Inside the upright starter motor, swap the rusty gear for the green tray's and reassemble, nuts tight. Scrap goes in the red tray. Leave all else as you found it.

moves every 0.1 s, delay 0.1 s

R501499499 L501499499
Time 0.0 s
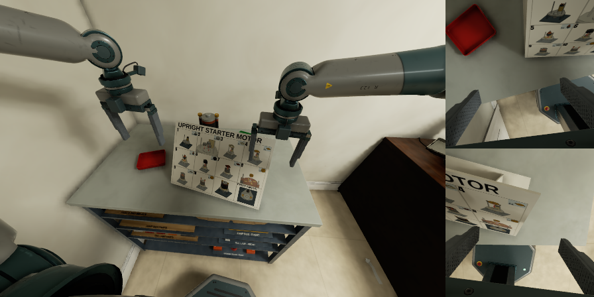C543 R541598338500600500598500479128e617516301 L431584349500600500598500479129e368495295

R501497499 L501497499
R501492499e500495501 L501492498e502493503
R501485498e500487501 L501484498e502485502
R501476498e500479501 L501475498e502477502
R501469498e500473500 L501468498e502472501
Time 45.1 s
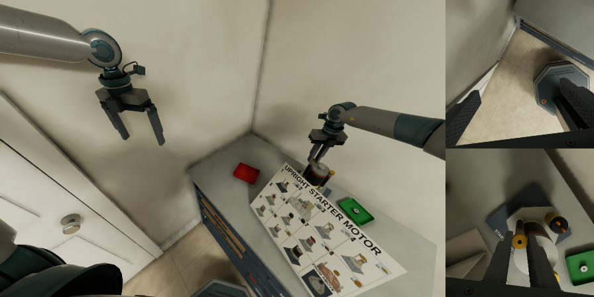C543 R611638375500600500600500492023e635552294 L431583349500600500598500479129e368495295

hold
hold
R500492499
R500486498
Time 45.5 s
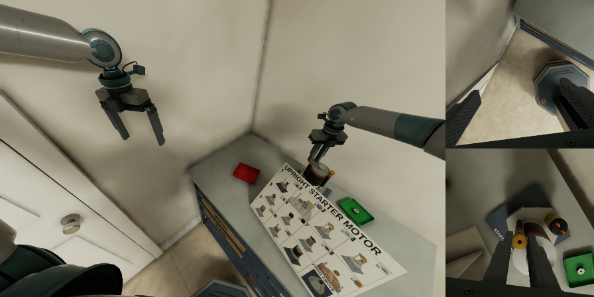C543 R611638375500600500600500494023e636552294 L431583349500600500598500479129e368495295

R501477496500502500500
R502473491500505500500
R503478484500512500500
R504485478500518500500e512489486
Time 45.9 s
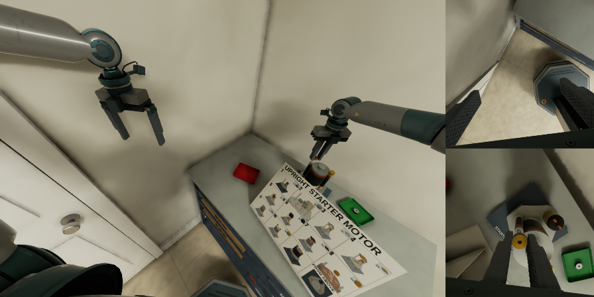C543 R612632374500600500600500492023e636549293 L431583349500600500598500479129e368495295

R506493473500523500500e515491482
R506497470500526500500
R507499468499527501500
R507500468499527501500
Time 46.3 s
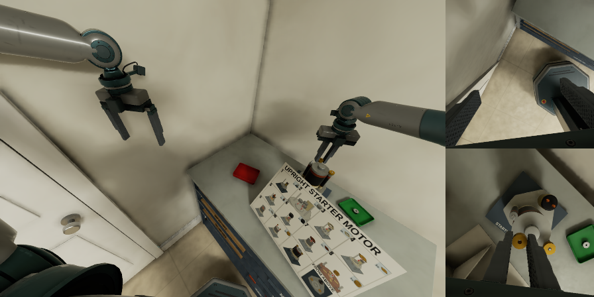C543 R613629366500600501595500468023e641546287 L431584349500600500598500479129e368495295

R507501468499526501500
R507500468500526500500
R506500468500526500500
R506500468500527500500
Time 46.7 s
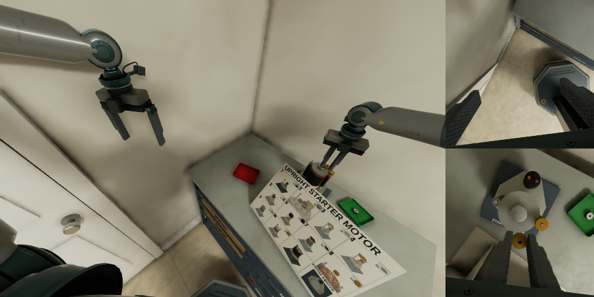C543 R615630356500600500582500443023e647546280 L431584349500600500598500479129e368495295

R506500468500527500500
R507500468500527500500
R507500469500526500500e512499478
R506501469499526501500e511499479
